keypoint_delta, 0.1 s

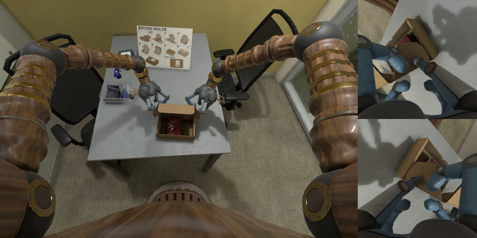R 113 848 504, -34 85 -41, -94 -27 21, 15, tips 0 -1 179, 34 0 132, 0 34 132, -35 0 132. L -137 848 524, 27 85 -45, -96 27 -7, 17, tips 0 2 180, 35 0 132, 0 -35 132, -34 0 132. Base. Head 0 62. Camera 1005, 0 88 47, 100 0 0

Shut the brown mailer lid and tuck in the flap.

R490505477495504511503505508t500501499i500500500m500500500r500500500 L507505475506504510498506509t500498499i500500500m500500500r500500500 B500500500
